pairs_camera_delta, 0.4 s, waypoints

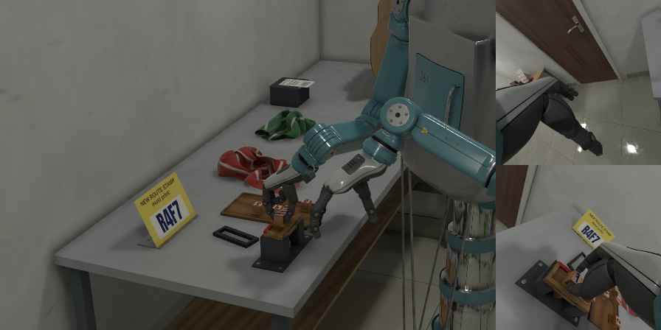R 77 120 1968, 5 92 39, -90 -13 42, 10, tips 15 30 124, 16 63 125, 7 45 62. L 178 107 1521, 5 92 39, 95 -16 27, 96, tips 15 12 123, 21 -106 124, 4 -106 125. Base. Camera 984, -5 -92 -39

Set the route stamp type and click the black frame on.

R: position x=+1 y=+5 z=+3 rotation rx=-0.1 ry=+0.0 rz=+0.0 grip=-10 thumb thumb_x=+1 thumb_y=+12 thumb_z=-3 index index_x=+2 index_y=-12 index_z=-4 middle middle_x=+0 middle_y=+0 middle_z=+0 | L: position x=+0 y=+0 z=+0
